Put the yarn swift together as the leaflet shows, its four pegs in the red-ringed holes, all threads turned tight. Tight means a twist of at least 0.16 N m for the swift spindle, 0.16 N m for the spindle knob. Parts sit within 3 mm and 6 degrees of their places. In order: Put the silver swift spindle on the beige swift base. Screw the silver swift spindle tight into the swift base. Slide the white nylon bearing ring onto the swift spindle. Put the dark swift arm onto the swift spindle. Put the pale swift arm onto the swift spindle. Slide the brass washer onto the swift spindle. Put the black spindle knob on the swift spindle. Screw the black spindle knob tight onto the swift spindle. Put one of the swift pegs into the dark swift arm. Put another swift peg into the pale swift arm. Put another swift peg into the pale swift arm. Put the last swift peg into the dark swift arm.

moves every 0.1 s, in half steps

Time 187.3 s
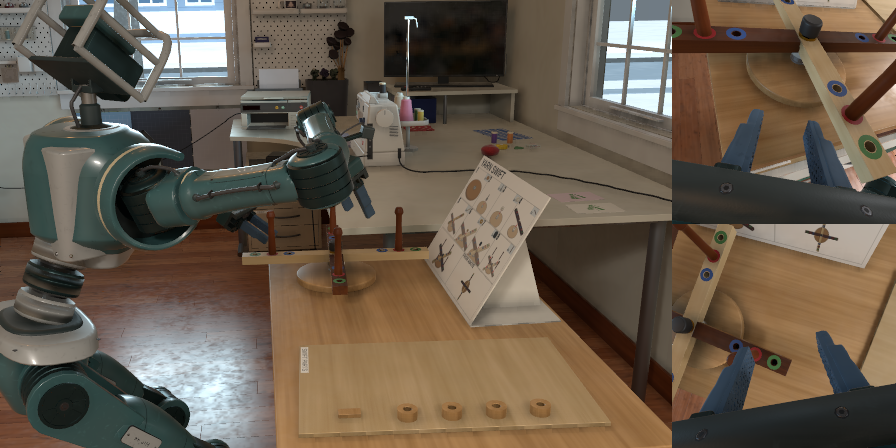C517 R509603602537589527559500419060e491563513 L457638676580553471466500406040e341628695

R519520470
R511514483
R505506493
hold
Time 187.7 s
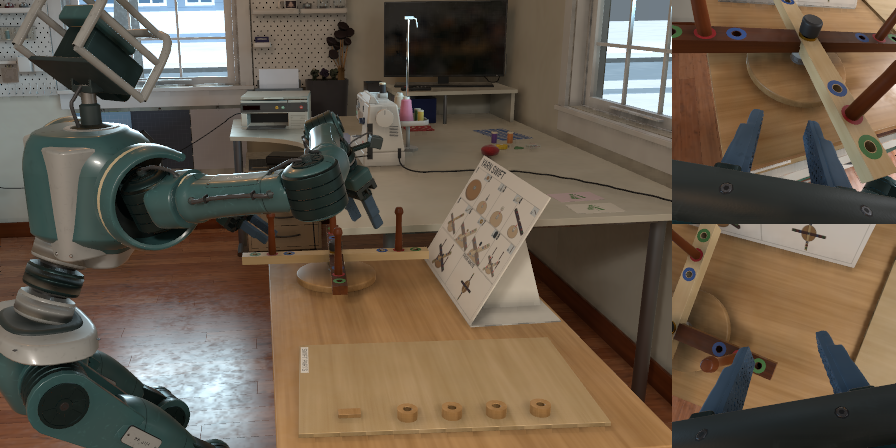C517 R512606597537589526559499419060e489565508 L457638676580553471466500406040e341628695

hold
hold
hold
hold
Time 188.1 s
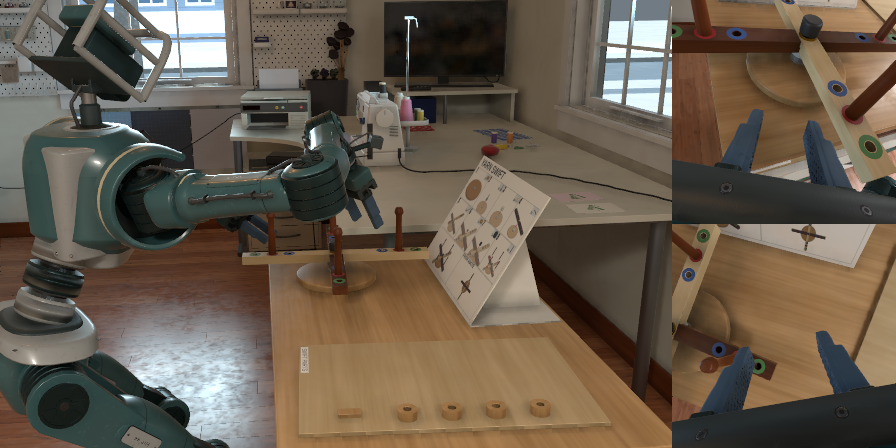C517 R512606597537589526559499419060e489565508 L457638676580553471466500406040e341628695

hold
hold
hold
hold
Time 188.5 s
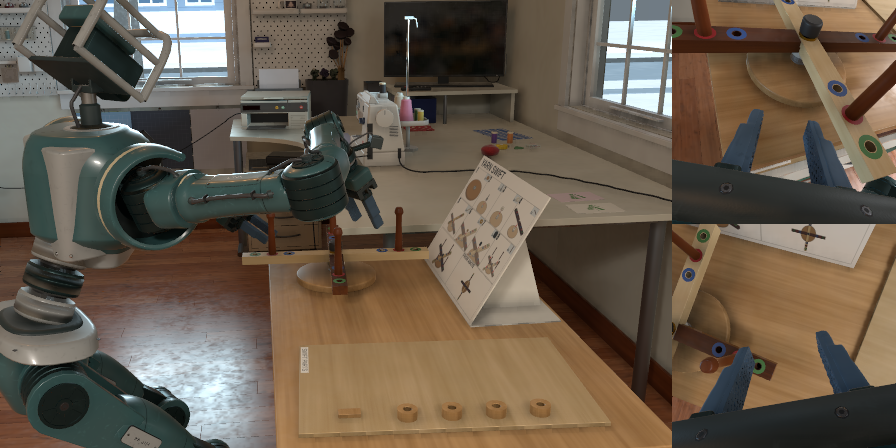C517 R512606597537589526559499419060e489565508 L457638676580553471466500406040e341628695

done
